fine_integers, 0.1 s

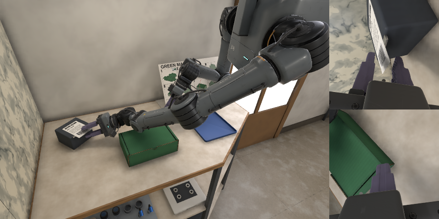R 356 -69 935, 51 20 -84, -22 -91 -35, 0. L 730 33 878, 94 12 -30, -32 21 -92, 30. Base. Camera 428 713 1449, -6 -83 -56, -100 6 3
35599,-6913,93457,-27268,4391,-7069,0,72961,3276,87763,-12943,14761,-8029,3048,0,0,0

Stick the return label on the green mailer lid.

35588,-6919,93442,-27267,4388,-7065,0,72862,3293,87763,-12949,14768,-8033,48,-3,-5,-2
